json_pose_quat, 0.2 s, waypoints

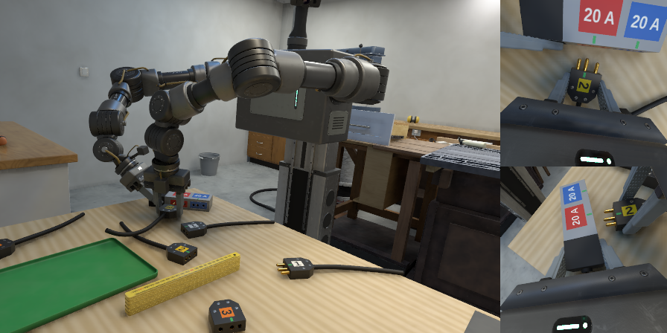R 445 -158 19, -48 60 -64, 79 62 -1, 56. L 483 -62 20, -17 -11 -98, -52 85 0, 49. Base. Camera 988 658 368, -73 -64 -24, -67 74 8
{"right": {"position": [0.445, -0.158, 0.019], "rotation": [0.384, -0.399, -0.813, -0.179], "gripper": 0.056}, "left": {"position": [0.483, -0.062, 0.020], "rotation": [0.098, 0.269, -0.958, 0.030], "gripper": 0.049}, "base": [0.000, 0.000, 0.000]}

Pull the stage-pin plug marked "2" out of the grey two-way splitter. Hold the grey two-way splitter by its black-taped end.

{"right": {"position": [0.442, -0.158, 0.019], "rotation": [0.389, -0.381, -0.822, -0.167], "gripper": 0.045}, "left": {"position": [0.486, -0.061, 0.021], "rotation": [0.093, 0.269, -0.958, 0.029], "gripper": 0.039}}
